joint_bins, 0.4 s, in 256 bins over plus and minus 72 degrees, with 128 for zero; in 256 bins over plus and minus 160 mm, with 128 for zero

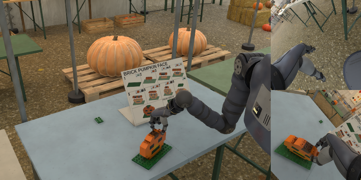R joints 0 12 -7 134 -17 -107 45, 413 -280 920, 1 1 -100, 73 -69 0, 19, tips 16 22 124, 15 68 126, 7 45 63, -10 43 56, -22 42 51. L joints -60 6 5 136 6 -43 6, 186 249 775, -6 -2 -100, -100 -6 6, 96, tips 15 12 123, 21 -106 124, 4 -106 125, -13 -107 122, -28 -104 102. Torso joints 749. Base. Camera 638 711 1676, -10 -87 -48, -99 11 2

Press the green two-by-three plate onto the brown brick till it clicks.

131 128 128 130 128 124 126 79 128 124 128 128 135 128 127 127 134 128 127 131 128 127 132 128 128 128 128 128 128 128 255 128 128 128 128 128 128 128 128 128 128 128 128 128 128 128 128 128 128 128
